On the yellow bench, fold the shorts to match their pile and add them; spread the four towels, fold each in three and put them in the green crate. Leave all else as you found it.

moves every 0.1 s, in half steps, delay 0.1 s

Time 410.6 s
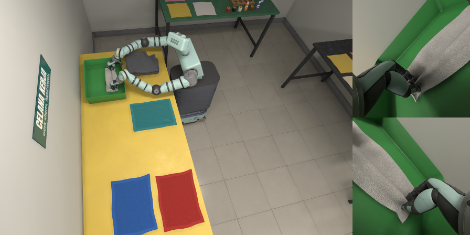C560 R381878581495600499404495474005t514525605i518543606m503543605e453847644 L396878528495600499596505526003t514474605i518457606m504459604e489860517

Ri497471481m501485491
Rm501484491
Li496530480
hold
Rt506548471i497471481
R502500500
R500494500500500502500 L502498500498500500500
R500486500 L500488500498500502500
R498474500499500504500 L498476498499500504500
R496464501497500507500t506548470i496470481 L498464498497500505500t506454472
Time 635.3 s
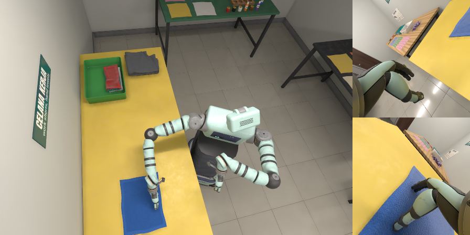C560 R500881300500600498518498402081t512489603i518589604m504590605e487820394 L591831317500600500498500600043t512489605i518432605m503433605e661787317

R547500512500502500500
R545500513500502500500
R547500512500502500500
R547500512500502500500
R547500512500504498500t502501500
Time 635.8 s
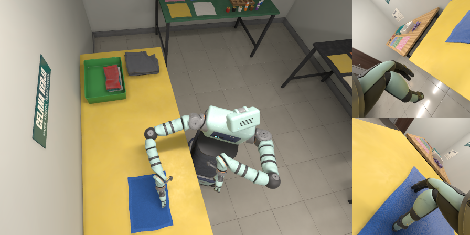C560 R512881303500600497516497401081t512489603i518589604m503590605e486820395 L591831317500600500498500600043t512489605i518432605m503433605e661787317

R546500510
R546500510500502500500
R545500513t502502500
R545500513500502500500
R546500510500504500500t501502500
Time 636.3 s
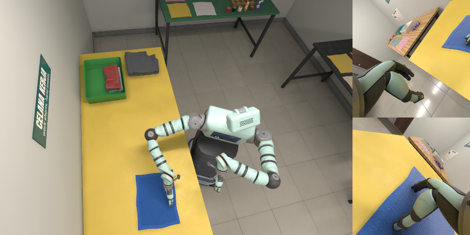C560 R524881306500600497514497401081t513490603i518589604m503590605e487822394 L591831317500600500498500600043t512489605i518432605m503433605e661787317

R546500510t501502501
R546500510500502500500t502503501
R546500510t502504501
R546500510502502500500t503505501
R546500510500504500500
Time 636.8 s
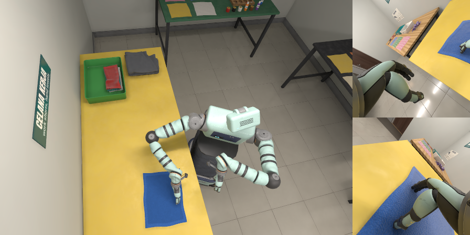C560 R536881309500600497512497401081t513492603i518589604m503590605e488825391 L591831317500600500498500600043t512489605i518432605m503433605e661787317

R547500512t502504501
R547500512500502500500t502502500
R546502510t502500500
R546500510500502498500
R546500510500504498500
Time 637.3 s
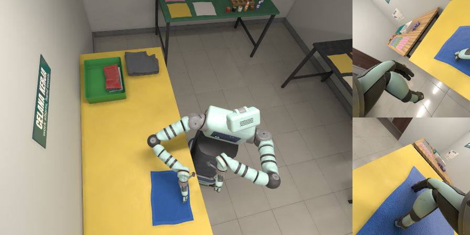C560 R549881312500600498509498400081t513494603i518589604m503590605e491829387 L591831317500600500498500600043t512489605i518432605m503433605e661787317

R540500509500504500500
R532500507
R521500505
Rt502501500m500500501
hold
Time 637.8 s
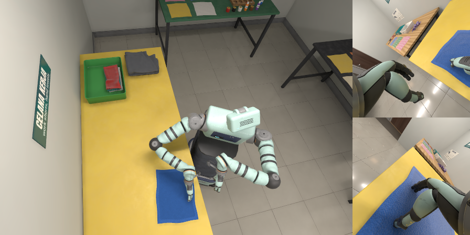C560 R557881313500600498507498400081t513493603i518589604m503590605e495833383 L591831317500600500498500600043t512489605i518432605m503433605e661787317

hold
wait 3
R498484502t500508503i500493501m500497499 L500500502
R496466503t499515502i500487501m500491499 L497504507e494498501
R489446504t498516501i500485501m500488499 L490508512e485486507
R477432508502500502500t499510499i500487500m500488500 L483510517
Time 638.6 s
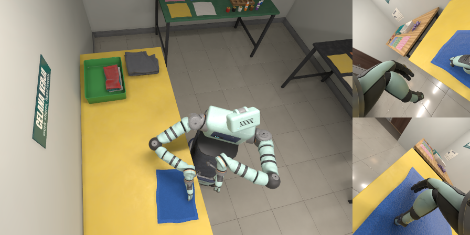C560 R556878314500600497507497400072t514499605i518582605m503586605e494831383 L591832317500600500498500600043t512489605i518432605m503433605e660786317

R466434514t499505499i500494500m500487500 L479510518
R454442518i500495500m500489500 L478512516500498500500
R449448521502500500500t500501500i500496500m500495500 L476514514
R445452523t501507500i500495500 L474514515
R443454524t502524496i500485498m500494499 L472516517
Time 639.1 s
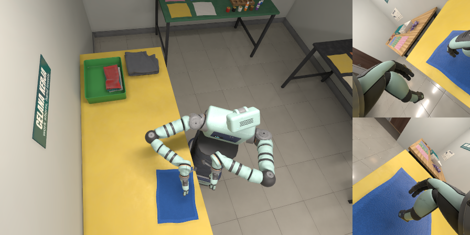C560 R545862317500600499507499400046t512510604i518569605m503569605e487817391 L584836321500600500497500600043t512489605i518432605m503433605e653785319

R442458526t500506500i500495500m500497500 L472516517500498502500
R438466527502502502500t499493500i500503500m500499500 L470518517e466524506
R436472527 L469520519e463526508
R434476527t500491501 L467522520500498500500e460520513
R434478527 L467524518500496500500e458522515
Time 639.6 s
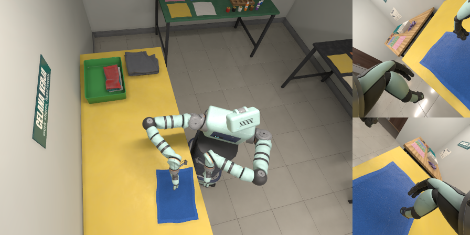C560 R527852324500600500507500400039t512515604i518565605m503567605e483803408 L575842325500600500496500600043t512489605i518432605m503433605e643789321

R434480527 L465526518
R434484527 L465526518500498502500e461516519
R447490523 L472520517500498502500e465506520
R464494516 L482514511e478502514
R481496509 L493506505
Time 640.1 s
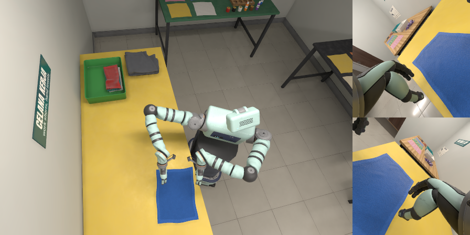C560 R509848331500600500507500400043t513511605i518567605m503567605e485790423 L565849330500600500493500600043t512489605i518432605m503433605e631792326

L500500502
hold
hold
hold
hold
hold
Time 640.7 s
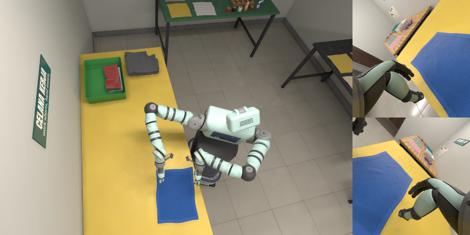C560 R506848332499600500507500400043t513511605i518567605m503567605e485789425 L564850330500600500493500600043t512489605i518432605m503433605e630792327

R504498501 L504496501
hold
hold
hold
R501512494500498500500 L500510498
R500530486 L497526496500498500500
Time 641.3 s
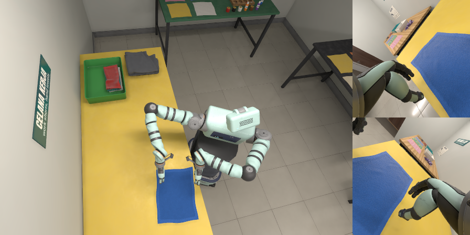C560 R507849331499600500507500400043t513511605i518567605m503567605e485789424 L564851330500600500493500600043t512489605i518432605m503433605e630792327

R498546478 L493540495
R497558472500498498500 L491552493
R500566474 L493560493500498500500
R500568478500498500500 L495562495e490558504
R501568484 L499564496e494560503
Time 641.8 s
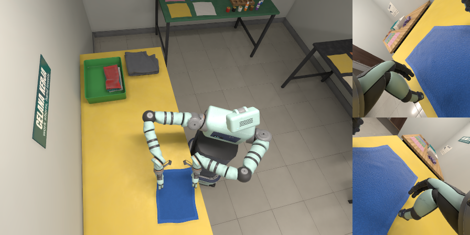C560 R506865324501600500509500400043t513511605i518567605m503567605e483800417 L561865328501600500491500600043t513489605i518432605m503433605e628801328

R502568489 L502564498e495556505
R503554495 L502554500
R504536499 L502538502
R504516501 L504518501
R502502502
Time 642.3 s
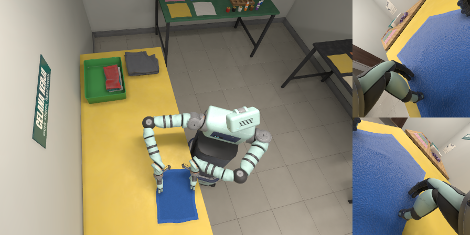C560 R506880322501600500509500400043t513511605i518567605m503567605e482812412 L561880327501600500491500600043t512489605i518432605m503433605e627814329

hold
L502496502
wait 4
R502496500
hold
R502496502
hold
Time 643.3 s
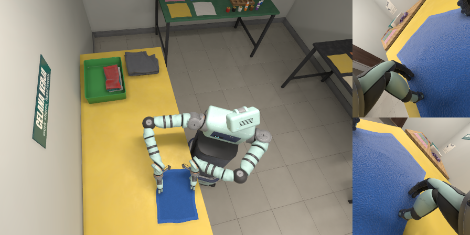C560 R506880322501600500509500400043t513511605i518567605m503567605e482813412 L561880327500600500491500600043t513489605i518432605m503433605e627814329

L502498502
R502498502 L502500502
L502502502
R502500502 L502502502
L502502502
hold
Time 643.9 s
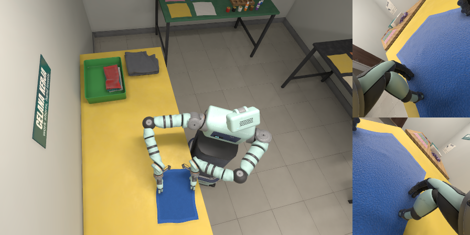C560 R506881322501600500509500400043t513511605i518567605m503567605e482813412 L561881327500600500491500600043t512489605i518433605m503433605e627815329

L502500502500498500500
R502500502m500500501 Lm501499501
L502502502
hold
Rt500499499
Ri501501501
Rm500501500 Lt501501499
hold
Li500500501
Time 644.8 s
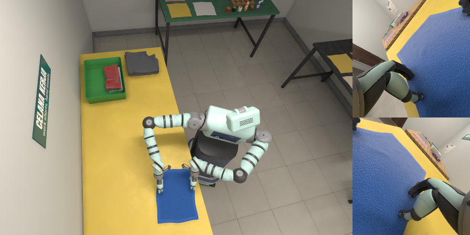C560 R506881322501600500509500400044t513511604i518568606m503568605e482813412 L561881327500600500490500600044t513489604i518433605m504433605e626815329

Rt500505501i500495500m500495500 Lt500495500i500505500m500505500
hold
Ri500494500m500495500 Li500505500
Rt500504500i500493499m500495500 Lt500496501i500505500m500505500
R500500502t500505500i500493500m500495500 Lt500496500i500505500m500505500
Ri500493500m500495500 Li500505500
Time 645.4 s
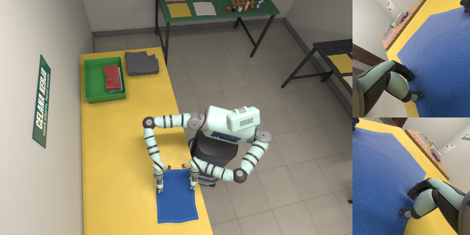C560 R506881322501600500509500400035t513515605i518562606m504562605e482813412 L561881327500600499490501600035t513485604i518437605m504438605e626815329

Rt500505500i500494500m500495500 Lt500495500i500505500m500504500
Rt500505500i500493500m500495500 Li500505500m500504500
Rt500505499i500493499m500495500 Lt500496500i500506500m500504500
Rt500506499i500493499m500495500 Lt500496500i500506500m500504500
Rt500505500i500493500m500495500 Lt500495500i500506500m500504501
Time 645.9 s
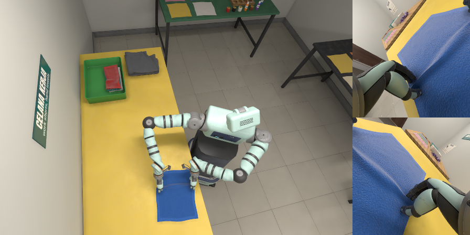C560 R506881322501600500509500400021t513521605i518553606m504555605e482813412 L561881327500600500490500600024t513481605i518444606m504444605e626815329

Ri500495500m500496500 Li500506500m500504501
Rt500504500i500494500m500496500 Lt500495500i500506500m500504500
Rt500506500i500493499m500495500 Lt500495500i500506500m500505500
Rt500507500i500493499m500495500 Lt500495500i500507500m500505500
Rt500506500i500493498m500495500 Lt500494500i500507499m500505500
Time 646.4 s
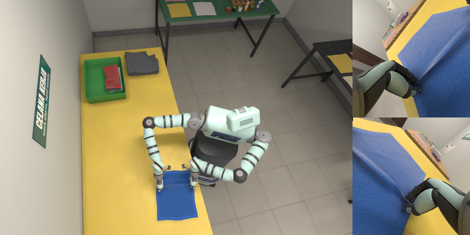C560 R506881322501600500509500400010t513525605i518546606m504548605e482813412 L561881327500600500490500600012t513475605i518451606m504450605e626815329

Rt500507499i499493498m500495500 Lt499494500i500508498m500505500
Rt500507499i499498499m500495500 Lt499493500i500508498m499505500
Rt500504499m500494500 Lt499497499m499506500
Rt500505499i499497499m500495499 Lt499494498i499502499m500502499
Rt502522492i498486494m500494496 Lt501476491i498513494m501507496
